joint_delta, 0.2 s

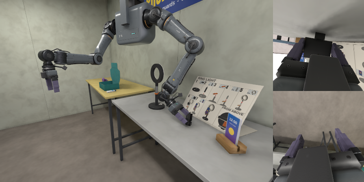R joints 33 -3 -4 66 1 -99 4, 610 -198 242, 0 0 -100, 0 -100 0, 94. L joints 5 55 -84 87 -2 -87 -10, 136 516 39, 5 82 -57, -100 6 0, 79. Torso joints 690. Base. Camera 893 710 417, -76 -60 -25, -61 79 -3

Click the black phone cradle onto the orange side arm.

L500500500501500500500515 B500500500
